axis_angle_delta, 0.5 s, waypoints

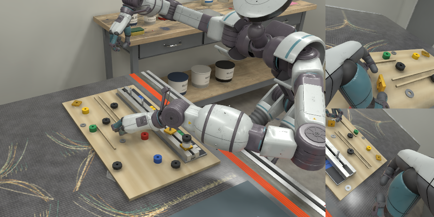R 635 -409 180, 1 -1 -100, 94 33 0, 10, tips 24 37 133, 26 79 135, 9 55 92. L 812 13 36, -9 -70 -71, -99 16 -3, 33, tips 24 -22 137, 24 -95 138, 9 -55 92. Base. Camera 1296 1041 806, -45 -73 -52, -85 52 1

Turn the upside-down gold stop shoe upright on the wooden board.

right position: 0.0 0.0 0.0; gripper: 0.9; thumb: 0.0 -0.1 0.0; index: 0.0 0.0 0.0; middle: 0.0 0.0 0.0
left position: 0.1 0.1 0.1; rotation: 0.98 -0.17 -0.02 26.0; gripper: 2.8; thumb: 0.0 -0.3 -0.2; index: 0.0 0.2 -0.1; middle: 0.0 0.0 0.1
